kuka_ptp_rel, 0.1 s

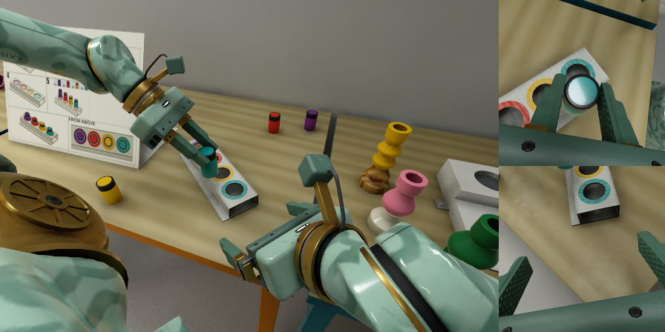R joints 93 1 -82 122 -151 74 20, 348 202 97, 13 78 -62, 99 -15 2, 108. L joints 51 132 -55 130 -27 50 -103, 370 378 118, 40 -59 -70, -83 -56 -1, 33. Torso joints 173. Base. Head 49 41. Camera 200 64 392, 50 56 -66, 75 -66 0

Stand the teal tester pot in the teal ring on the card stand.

R: PTP_REL {A1 -0.02, A2 0.04, A3 0.01, A4 -0.02, A5 0.04, A6 -0.05, A7 -0.04}
L: PTP_REL {A1 -1.25, A2 -0.66, A3 1.93, A4 0.85, A5 0.28, A6 -1.99, A7 2.10}
L: GRIP(26.8)
